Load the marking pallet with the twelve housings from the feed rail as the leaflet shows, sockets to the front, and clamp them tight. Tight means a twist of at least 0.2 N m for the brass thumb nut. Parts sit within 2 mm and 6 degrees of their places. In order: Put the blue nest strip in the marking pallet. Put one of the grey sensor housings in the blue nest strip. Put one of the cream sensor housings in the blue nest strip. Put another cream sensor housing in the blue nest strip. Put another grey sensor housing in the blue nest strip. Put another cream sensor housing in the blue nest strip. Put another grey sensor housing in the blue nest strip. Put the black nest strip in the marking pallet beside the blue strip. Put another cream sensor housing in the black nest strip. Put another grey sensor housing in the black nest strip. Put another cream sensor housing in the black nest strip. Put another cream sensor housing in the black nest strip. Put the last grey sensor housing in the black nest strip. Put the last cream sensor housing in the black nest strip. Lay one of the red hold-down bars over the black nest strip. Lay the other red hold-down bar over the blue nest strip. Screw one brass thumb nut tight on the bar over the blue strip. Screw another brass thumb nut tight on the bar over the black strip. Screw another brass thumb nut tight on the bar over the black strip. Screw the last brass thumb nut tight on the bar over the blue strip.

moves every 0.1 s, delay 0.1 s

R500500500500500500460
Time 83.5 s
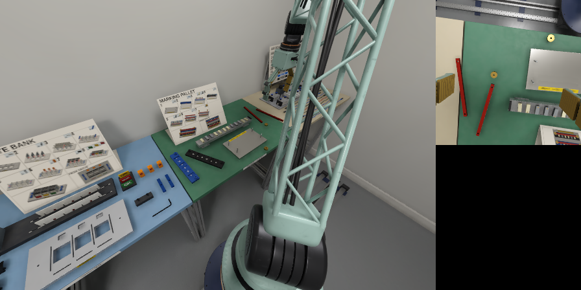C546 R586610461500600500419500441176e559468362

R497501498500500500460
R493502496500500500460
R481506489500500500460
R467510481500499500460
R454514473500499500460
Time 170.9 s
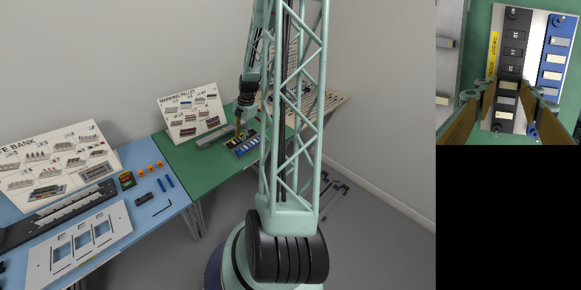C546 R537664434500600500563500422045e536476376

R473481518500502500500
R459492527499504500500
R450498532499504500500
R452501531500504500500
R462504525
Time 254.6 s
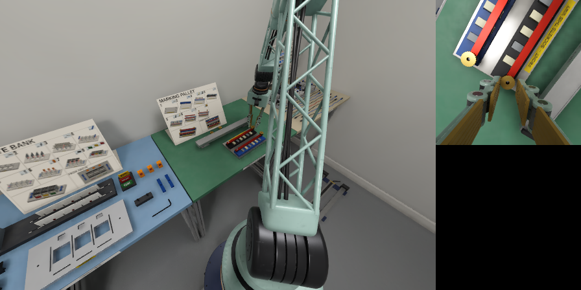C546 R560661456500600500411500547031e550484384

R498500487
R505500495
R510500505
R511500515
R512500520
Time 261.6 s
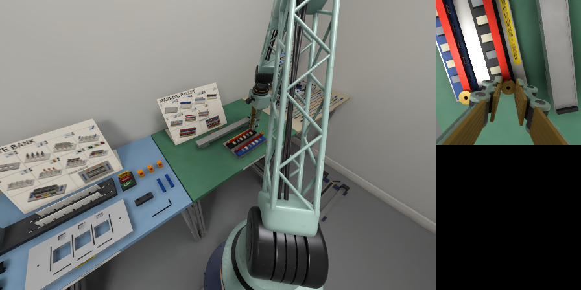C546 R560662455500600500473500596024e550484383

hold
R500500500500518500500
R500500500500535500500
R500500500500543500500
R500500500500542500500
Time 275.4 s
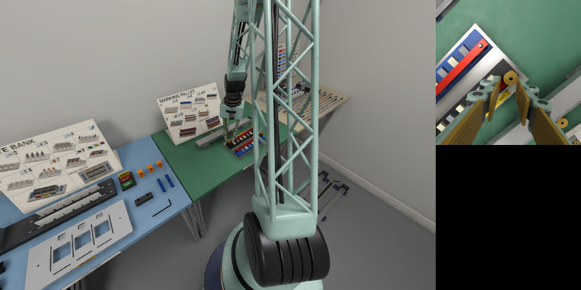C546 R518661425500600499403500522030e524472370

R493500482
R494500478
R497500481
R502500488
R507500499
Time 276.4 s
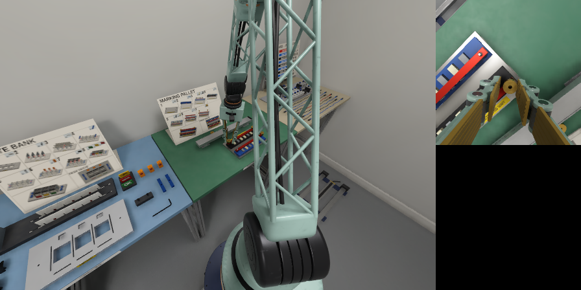C546 R518661422499600499402499522031e525471369

R493500501
R491500490
R493500482
R493500477
R497500481
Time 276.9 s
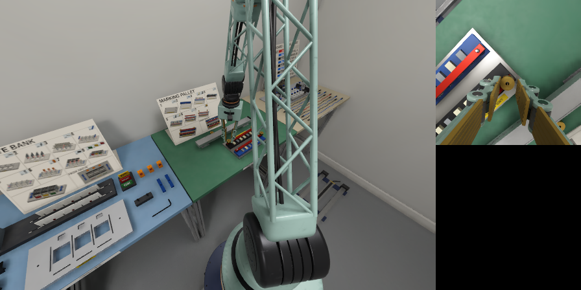C546 R516661421501600500402501522031e522471368

R503500488
R507500499
R509500510
R507500519
R506500522
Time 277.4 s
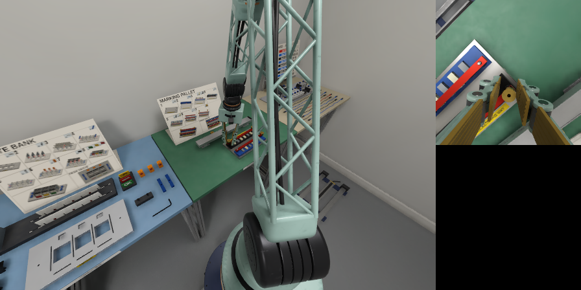C546 R518661418500600500402500522031e524470367

R503501519
R498501512
R493501501
R491500490
R493499482
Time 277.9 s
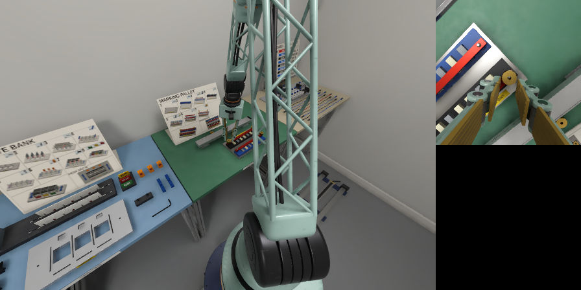C546 R517661425500600499402500522030e524472370

R494499478
R497500481
R502500488
R507500499
R509500510
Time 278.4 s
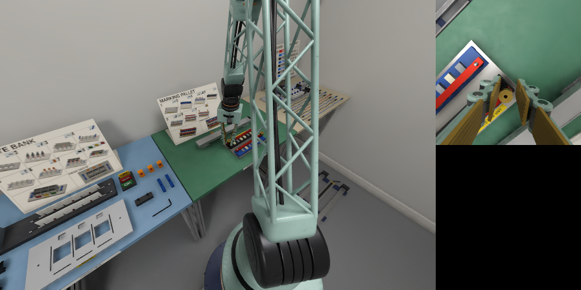C546 R516661416501600501402500522030e522469366

R507500518
R507500522
R504500519
R498501512
R493501501
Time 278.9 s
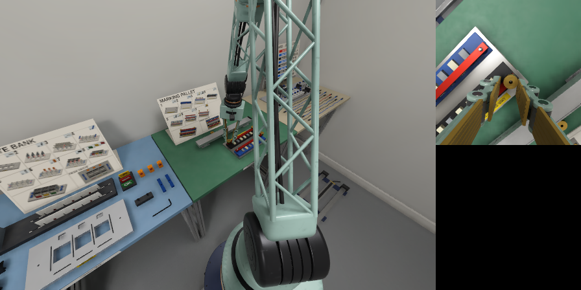C546 R519661424499600499402500522030e525472370

R491500490
R493499482
R494500478
R497500481
R502500488
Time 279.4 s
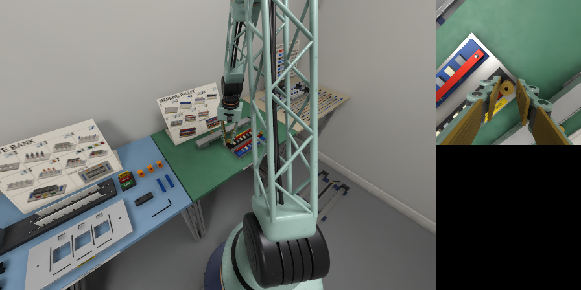C546 R516661419501600500402501522031e522470368

R507500499
R509500511
R507500519
R507500522
R503500519
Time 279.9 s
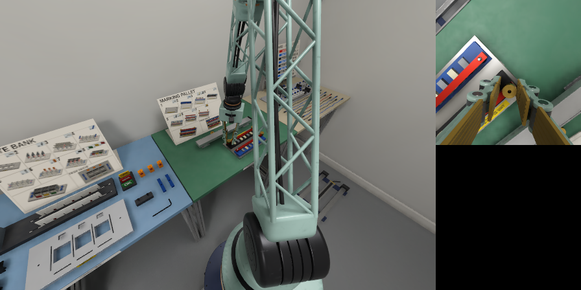C546 R518661419500600500402500522031e524471368

R498500511
R493500501
R491500490
R493500482
R494500478
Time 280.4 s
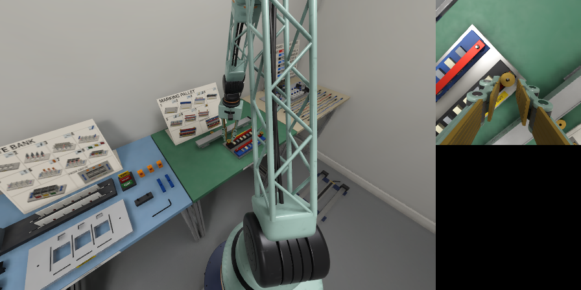C546 R517661423500600499402500522031e523472370

R497500480
R502500488
R507500499
R509501511
R507501518
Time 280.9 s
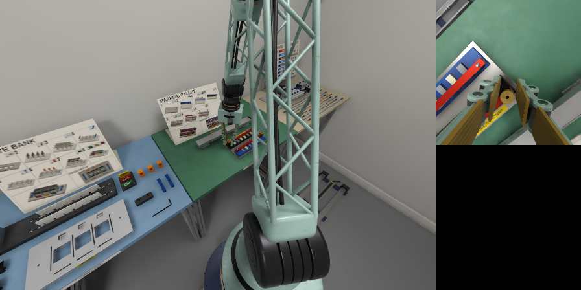C546 R517661417500600501402500522030e523470367

R506501522
R503500519
R498500512
R493500501
R491500490
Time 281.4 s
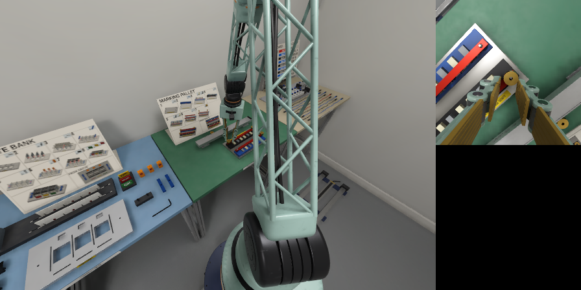C546 R518661425500600499402500522030e524472370

R495500485
R499500489
R502500495
hold
R501500500
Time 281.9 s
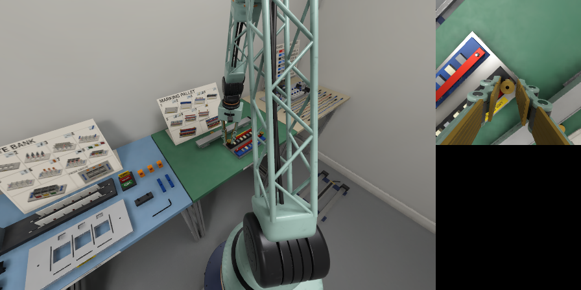C546 R517661421500600500402500522030e523471368

hold
hold
R497500500
R495500499
R494501492
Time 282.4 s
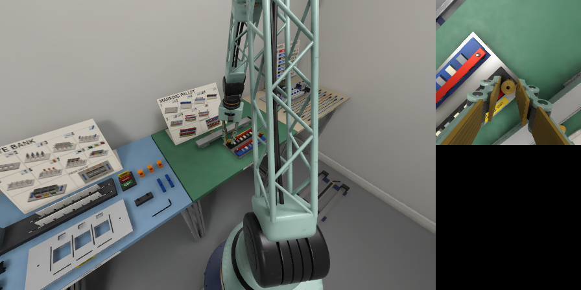C546 R517661421500600500403500522030e523471369

R496501485
R500500486
R506500494
R509500506
R508500516
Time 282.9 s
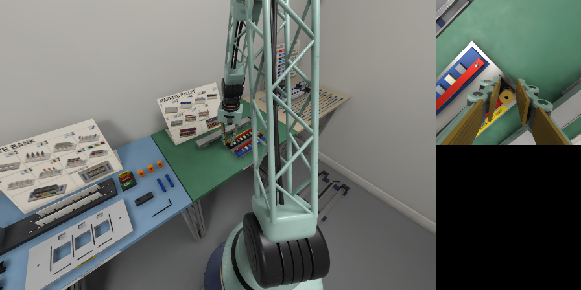C546 R517661416500600500402500522030e523470367

R507500522
R505500522
R500500515
R495500506
R492500494
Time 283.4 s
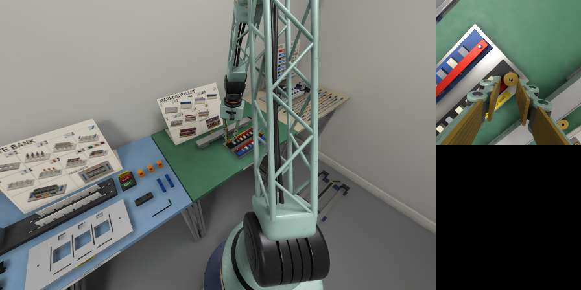C546 R518661425500600499403500522030e524472370

R492500484
R493500479
R495500478
R500500484
R506500493
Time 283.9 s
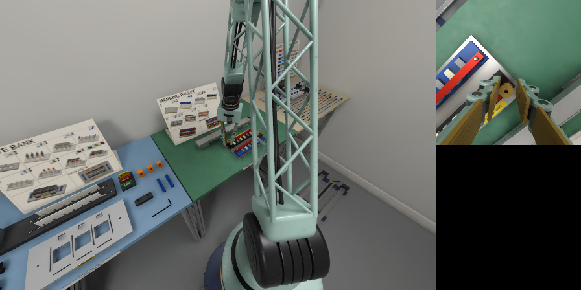C546 R516661418501600500402500522030e522470367

R509500506
R507500515
R502501514
R498501508
R497500502500501500470
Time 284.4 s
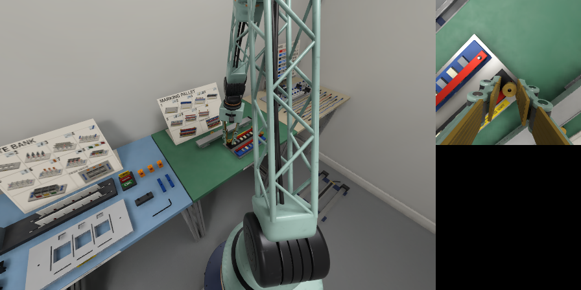C546 R518661420500600500402500522030e524471368

hold
R500500500501500500500
hold
hold
hold
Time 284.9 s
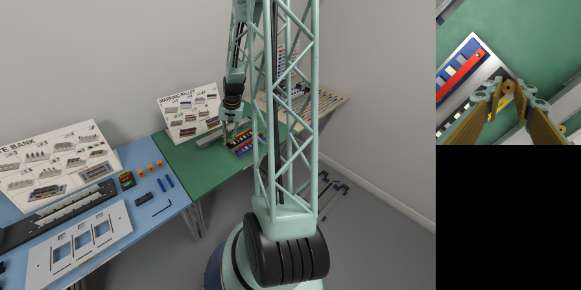C546 R517661421500600500403500523024e523471369

R500500500500508500500
R500500500500523500500
R500500500500535500500
R500500500500539500500
R500500500500539500500
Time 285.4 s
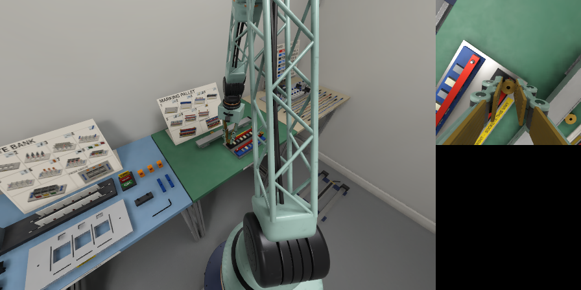C546 R517661421500600500412500548023e523471368

R500500500500540500500
R500500500500532501500
R500500500500517501500
hold
hold
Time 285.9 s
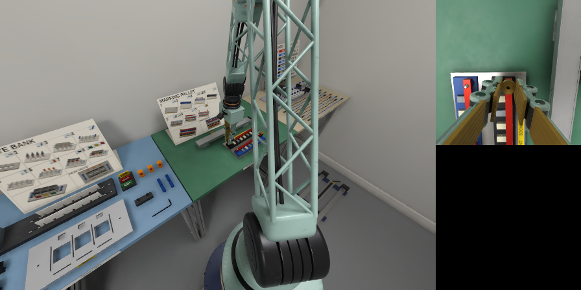C546 R517661421500600501451499587024e523471369

R500500500500517500500
R500500500500534500500
R500500500500543500500
R500500500500543500500
R500500500500530500500
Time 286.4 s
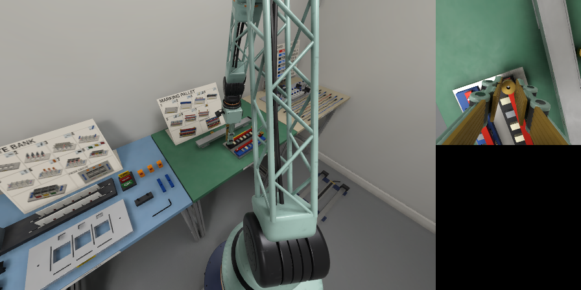C546 R517661421500600500488500599024e524471369

R500500500500513500500
R500500500500503500500
hold
R500500500500501500513
hold
hold
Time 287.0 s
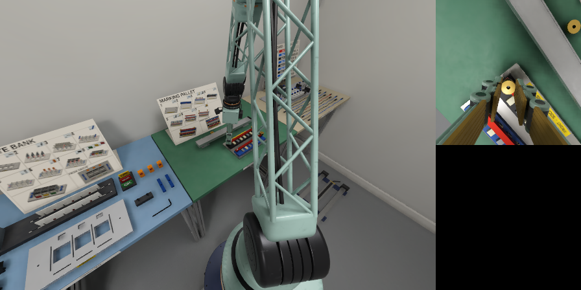C546 R517662421500600500514500599023e523471369

hold
hold
R500496500
R500491500
R500484500
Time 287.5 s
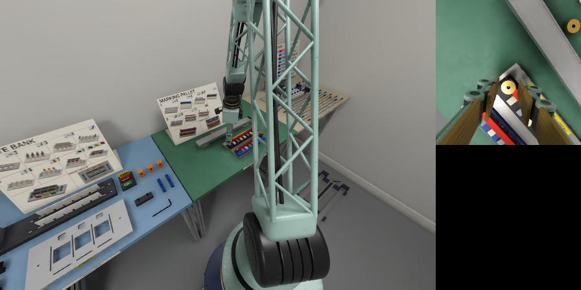C546 R517661421500600500514500599037e524471368

R500479500
R497482503500494500500
R494491507500486500506
R488499515499474500500
R483500520499463500500
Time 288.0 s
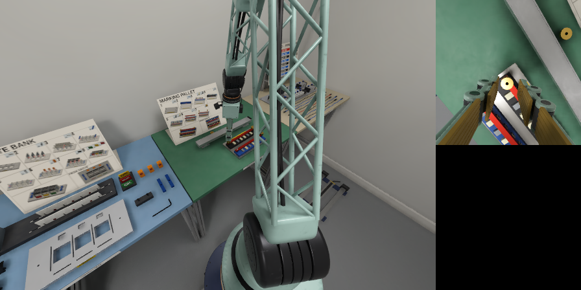C546 R516653422500600501505499600037e524467362

R480500523500456500500
R480501523500454500500
R480500523501454500500
R480500524501455501500
R481500523501455501500
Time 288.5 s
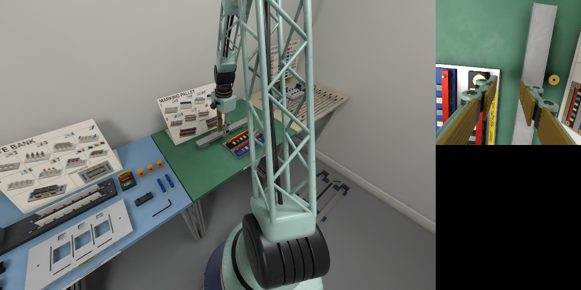C546 R506653433501600499435501576043e518471368

R481501523501456501500
R480500522501456501500
R481500522501457501500
R481501523501458500500
R482501521501460500500
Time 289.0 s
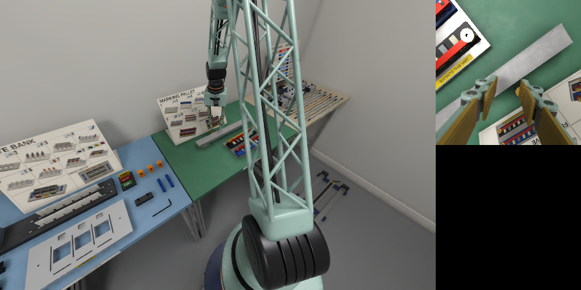C546 R496653445500600499400500505042e512476374

R485504517501466501500
R491512511501478501500
R496519506501489501500
R498523502
R500520500
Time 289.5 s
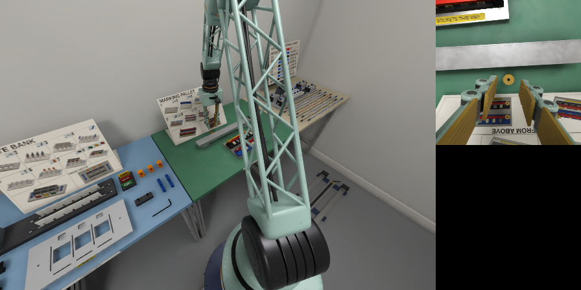C546 R490658453501600499410500456043e508483380

R500512499
R500505500
R500501500
hold
hold
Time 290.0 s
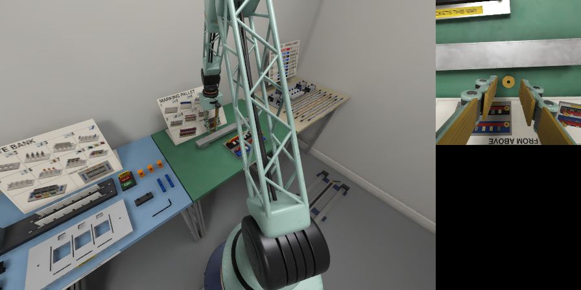C546 R490663453500600500410500456043e507486383

hold
R500503500
R500508500
R500516500
R500521500
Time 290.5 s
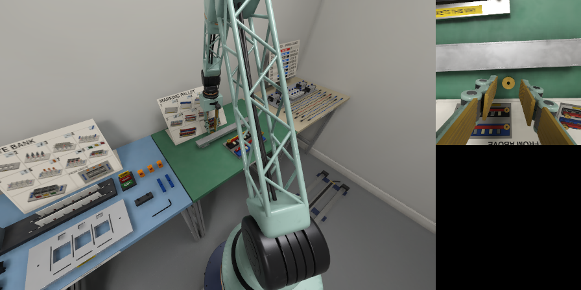C546 R490666452500600500410500456043e507486383

R500518500
R500512500
hold
hold
hold
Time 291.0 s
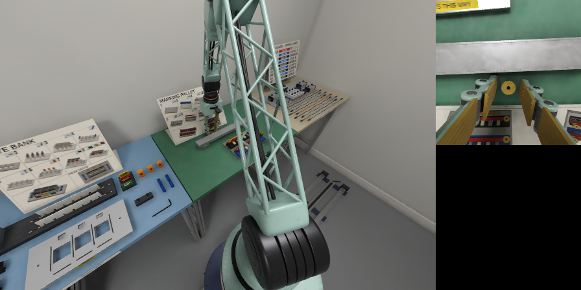C546 R490672452500600500410500456042e506491387

R500500500500500500472
hold
hold
hold
hold
hold
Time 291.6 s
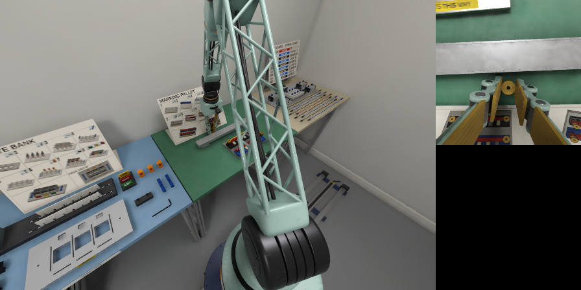C546 R490672453500600500410500456024e506491387

R500499500
R500496500
R500491500
R500479499
R501467497500499500500
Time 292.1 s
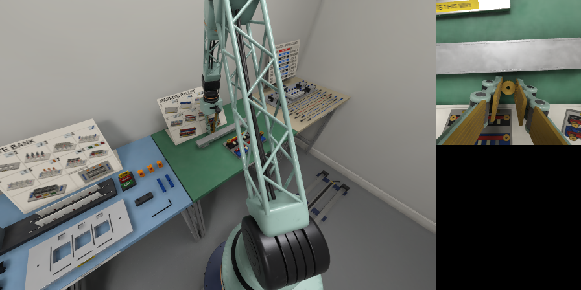C546 R490671452500600500410500456023e506490386

R508461489500497500500
R517464480500494500500
R529476466499490500500
R537488455498487500500
R542497450498486499500
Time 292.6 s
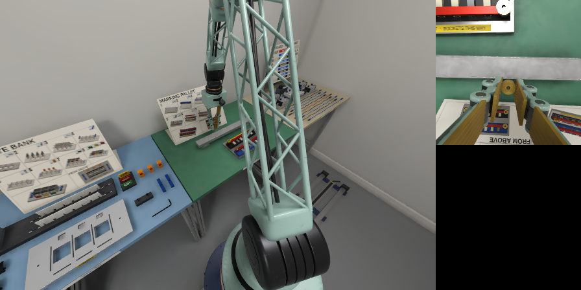C546 R496654445499600502414500448023e512476373

R543499448498486499500
R543500447498485498500
R542500448498485498500
R537501455498487498500
R530502463497490498500
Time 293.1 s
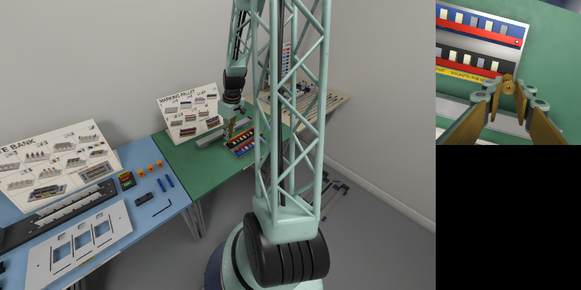C546 R518653418499600502431501428023e525465360

R518508477497493498500
R509513489
R502513498
R500509500
hold
